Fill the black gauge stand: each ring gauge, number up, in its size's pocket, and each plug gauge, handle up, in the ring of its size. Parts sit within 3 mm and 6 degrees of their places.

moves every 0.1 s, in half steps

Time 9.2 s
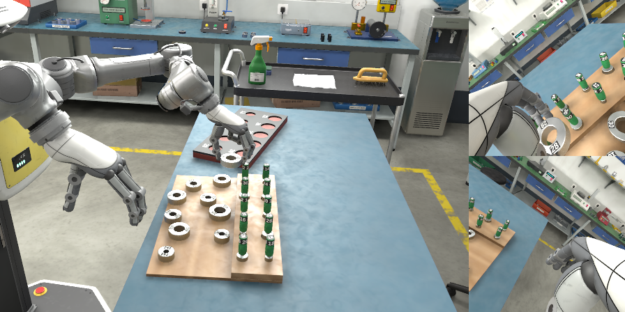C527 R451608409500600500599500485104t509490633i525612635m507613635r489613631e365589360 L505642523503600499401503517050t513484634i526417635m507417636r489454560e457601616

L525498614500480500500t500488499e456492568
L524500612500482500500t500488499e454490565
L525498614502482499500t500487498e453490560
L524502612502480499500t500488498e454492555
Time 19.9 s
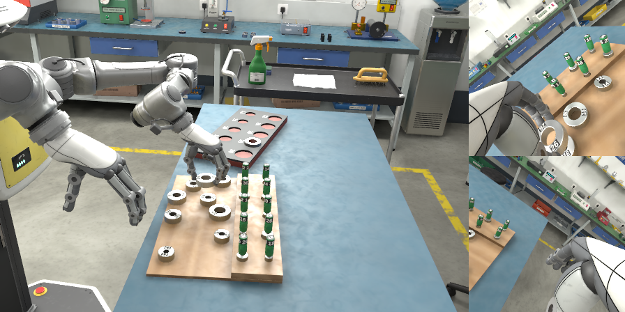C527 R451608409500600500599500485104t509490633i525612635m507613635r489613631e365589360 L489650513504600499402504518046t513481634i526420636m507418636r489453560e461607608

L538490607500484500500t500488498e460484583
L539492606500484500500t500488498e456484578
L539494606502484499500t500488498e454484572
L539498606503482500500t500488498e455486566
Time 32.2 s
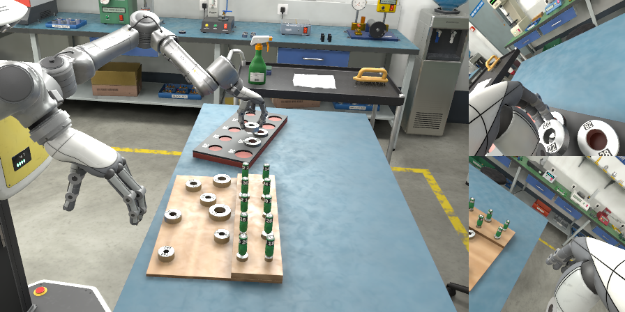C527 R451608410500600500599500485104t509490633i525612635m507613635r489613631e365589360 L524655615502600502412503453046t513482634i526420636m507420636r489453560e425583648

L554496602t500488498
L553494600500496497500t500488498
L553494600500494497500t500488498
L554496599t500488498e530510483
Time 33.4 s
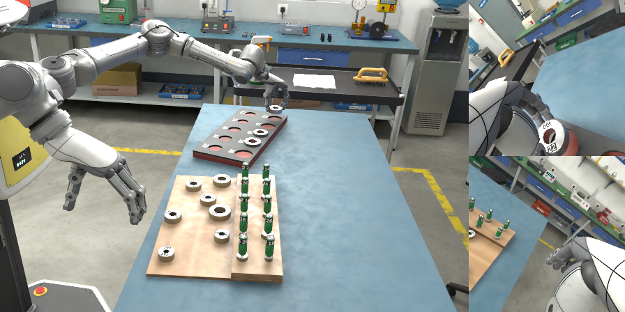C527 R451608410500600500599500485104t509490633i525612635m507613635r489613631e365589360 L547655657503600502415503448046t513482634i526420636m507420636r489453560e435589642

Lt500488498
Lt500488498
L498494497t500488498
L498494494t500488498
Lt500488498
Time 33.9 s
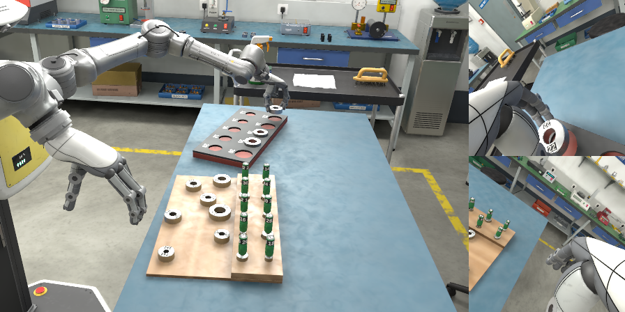C527 R451608410500600500599500485104t509490633i525612635m507613635r489613631e365589360 L547655656503600502415503448046t513482634i526420636m507420636r489453560e435589642

Lt500488498
Lt500488499
Lt500488499
L497500500t500488498
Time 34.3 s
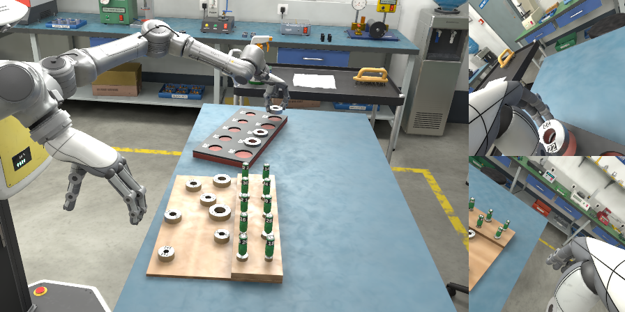C527 R451608410500600500599500485104t509490633i525612635m507613635r489613631e365589360 L547655656503600502415503448046t513482634i526420636m507420636r489453560e435589641

L497510500t500488498
L497520500t500488498
L497522500t500488498
L497520500t500488498
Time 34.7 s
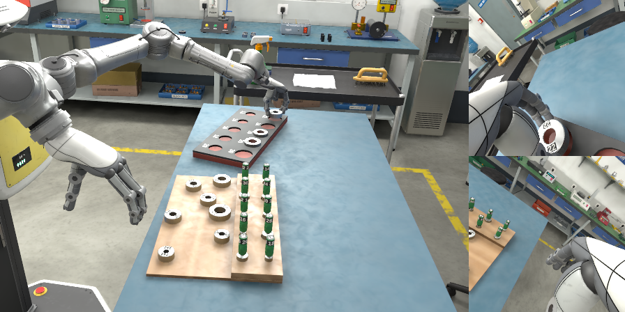C527 R451608410500600500599500485104t509490633i525612635m507613635r489613631e365589360 L547659656503600502415503448046t513482634i526420636m507420636r489453560e435591641

L497514500t500488498
L499510498t500488499
L499504498t500488499
L497502500t500488498i500504499
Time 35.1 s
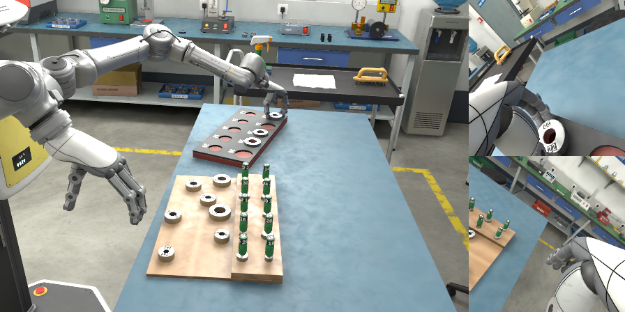C527 R451608410500600500599500485104t509490633i525612635m507613635r489613631e365589360 L547662656503600502415503448046t513482634i526420636m507420636r489453560e436593641

Lt500488498
Lt500489498
Lt500488499m499507498
Lt500488499
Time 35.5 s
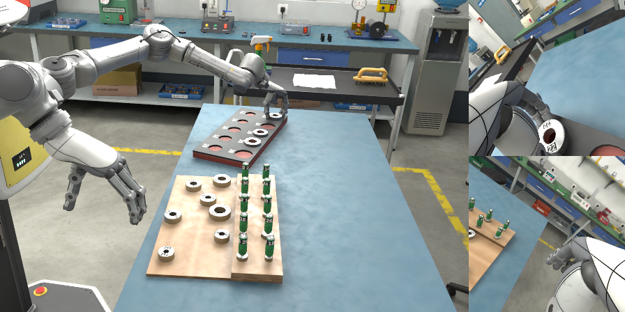C527 R451608410500600500599500485104t509490633i525612635m507613635r489613631e365589360 L547662656503600502415503448046t513482634i526420635m507420636r489453560e436593641

Lt500489499
Lt500489499
Lt500489498
L496496501t500489498
Lt500489498
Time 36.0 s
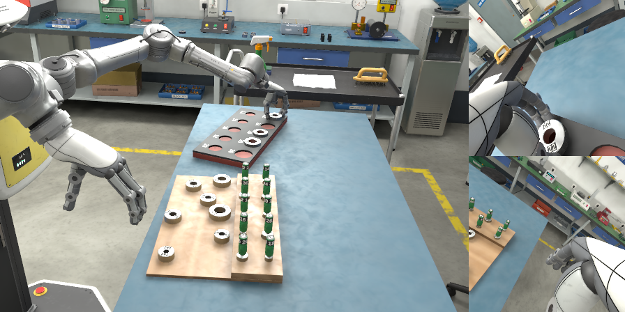C527 R451608410500600500599500485104t509490633i525612635m507613635r489613631e365589360 L547662656503600502415503448046t513482634i526420635m506420636r489453560e436593641

Lt500488499
Lt500488499
L499498498t500490499m500506499
Lt500496499i500501500m500502499
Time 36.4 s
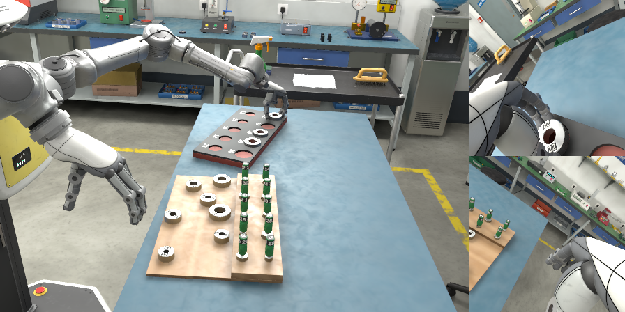C527 R451608410500600500599500485104t509490633i525612635m507613635r489613631e365589360 L547662656503600502415503448046t513482634i526420635m506420636r489453560e436593641

L497496500t500500499i500499500m500499500
Lt500501500
L497492500t500501500i500499500
L499482498t500501500i500499500m500499500
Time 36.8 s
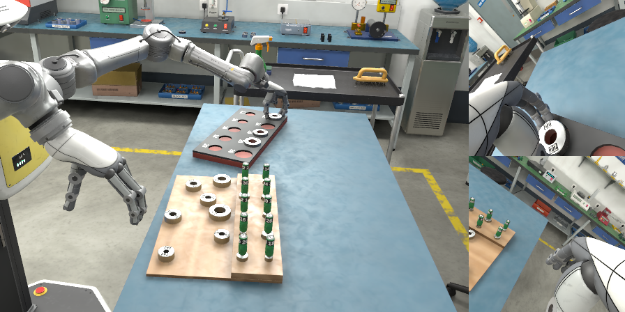C527 R451608410500600500599500485104t509490633i525612635m507613635r489613631e365589360 L547662656503600502415503448049t513484634i526419635m506418636r489453560e436593641

L496468495t500502500i500497500m500497500
L490456480500502500500t499505500i500493500m500492500r500502504
L482450459500504500500t499506500i500491500m500491499r500501505e486468505
L471454432500508500500t499504500r500501506
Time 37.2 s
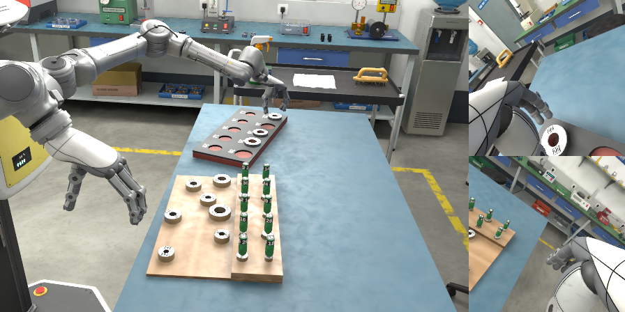C527 R451608410500600500599500485104t509490633i525612635m507613635r489613631e365589360 L546654652503600502414504449061t512488634i526412635m506411636r489455564e433588643

L464462412500510500500i499497500r500501506
L460472400500512500500m501499500
L459480396498512501500r500501504
L458486394498512501500r500501502e490484503
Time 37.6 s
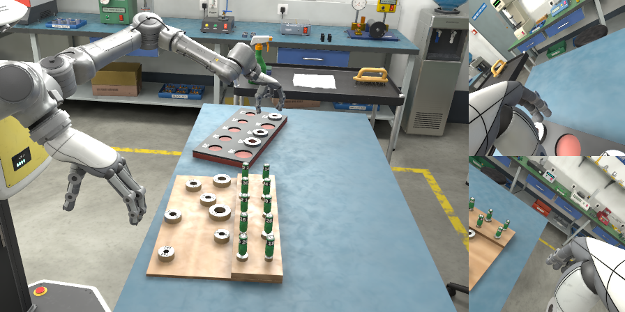C527 R451608410500600500599500485104t509490633i525612635m507613635r489613631e365589360 L539648636504600502411505455065t512490634i525409635m507408635r489456569e427584646

L458488394498512501500e494484499
L456490395498512501500e502490496
L456492395498512501500e505492494
L458494394498512501500
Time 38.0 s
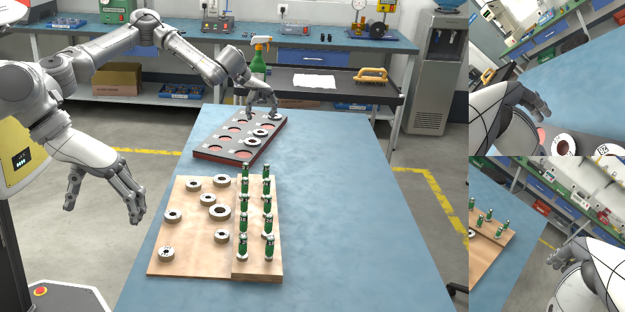C527 R451608410500600500599500485104t509490633i525612635m507613635r489613631e365589360 L529646611504600502407505463065t512490634i525409635m507408635r489456571e426581646

L459494396498514501500
L459496396500514503500
L458498397500512503500
L458498394498512501500e531494474
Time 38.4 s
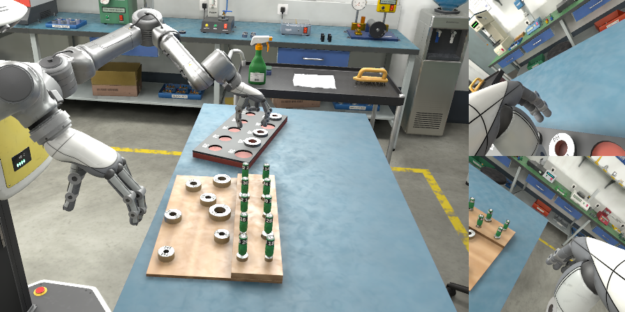C527 R451608410500600500599500485104t509490633i525612635m507613635r489613631e365589360 L522645592504600502404504471065t512490634i525409635m507408635r489456571e429580643

L458498394498512501500e536492468
L459498396498512501500e539494466
L458498397498512501500e541500464
L458498397498512501500e543498458
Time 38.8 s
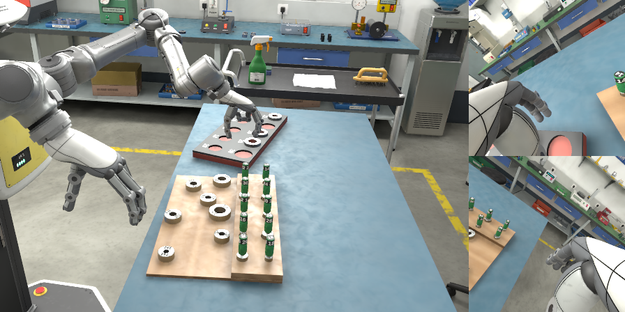C527 R451608409500600500599500485104t509490633i525612635m507613635r489613631e365589360 L512645568504600501402504480065t512490634i525409635m507408635r489456571e436579637

L458500397500512500500e547498452
L458500397500512500500e549498446
L459500398498512501500e548500444
L459502398498512501500e549502436
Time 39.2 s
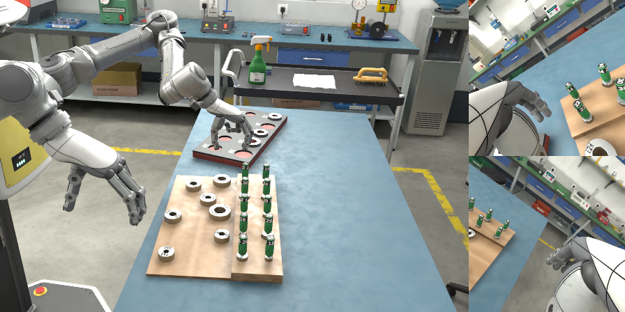C527 R451608409500600500599500485104t509490633i525612635m507613635r489613631e365589360 L505645549504600501401504487065t512490634i525409635m507408635r489456571e446579627

L458506397500512500500e552504429
L459510398500512500500e551508424
L460516400498512501500e547510420
L462526406498512501500e544518422
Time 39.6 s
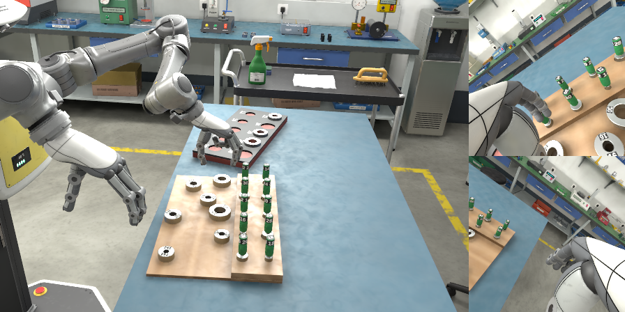C527 R451608409500600500599500485104t509490633i525612635m507613635r489613631e365589360 L496647527504600500400504496065t512490634i525409635m507408635r489456571e456579611

L464536415500510500500e541526424
L473544440500508500500e531530444
L484542469
L494526489
